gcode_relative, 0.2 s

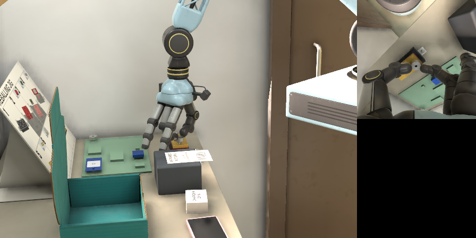R 505 295 60, -1 3 -100, -19 98 3, 17, tips 0 -23 157, 30 110 168, 0 18 160, -30 111 167. Camera -705 1350 642, 72 -62 -31, -66 -75 -3

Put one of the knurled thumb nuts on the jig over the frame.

G91 G1 X0.2 Y0.2 Z-2.8 A0.0 B0.0 C0.0 S2.5
